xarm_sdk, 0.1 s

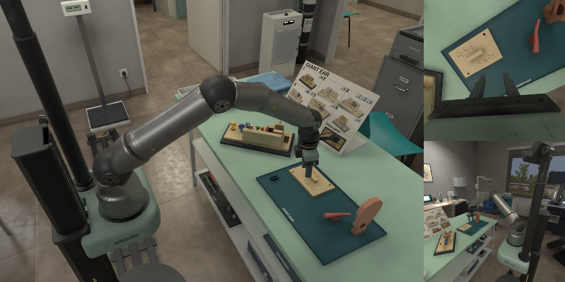R 683 -128 127, 11 -6 -99, -42 -91 0, 40. Base. Camera 47 -720 920, 31 71 -63, 91 -42 -2
arm.set_servo_cartesian([682.7, -127.6, 126.5, 179.8, -7.2, -24.5])
arm.set_gripper_position(308)
base.move(0.0, 0.0, 0.0)

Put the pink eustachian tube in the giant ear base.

arm.set_servo_cartesian([693.3, -189.1, 113.5, 180.0, -8.3, -22.0])
